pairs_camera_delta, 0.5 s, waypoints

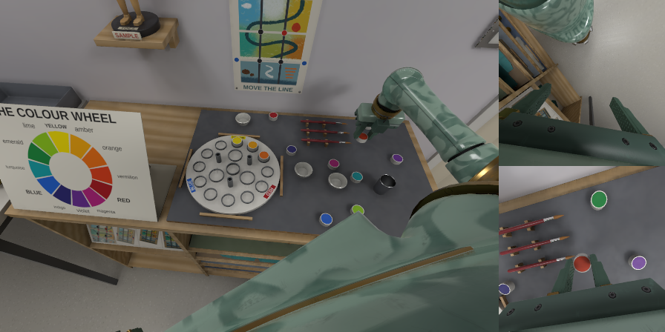R 359 -98 715, 2 42 91, 99 9 -6, 31. L -327 459 560, -3 49 87, -77 54 -33, 110. Base. Head -30 55. Camera 1427, 0 -57 -82

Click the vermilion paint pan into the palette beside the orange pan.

R: position x=-183 y=+46 z=-45 rotation rx=-0.1 ry=-0.3 rz=-0.4 grip=-30 | base forward=+0 left=+0 turn_left=+0.0 | head pan=+0.1 tilt=+0.0
